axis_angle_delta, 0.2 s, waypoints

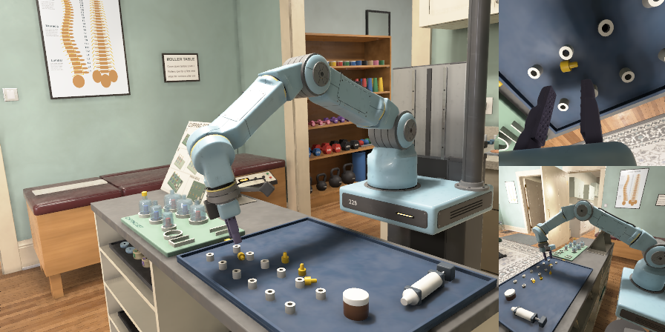R 686 71 71, -20 7 -98, 33 94 0, 31. Base. Camera 1108 763 373, -55 -81 -18, -82 57 -6

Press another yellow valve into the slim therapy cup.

position: 0.0 0.0 0.0; rotation: 0.00 -0.22 0.98 0.2
base: 0.0 0.0 0.0
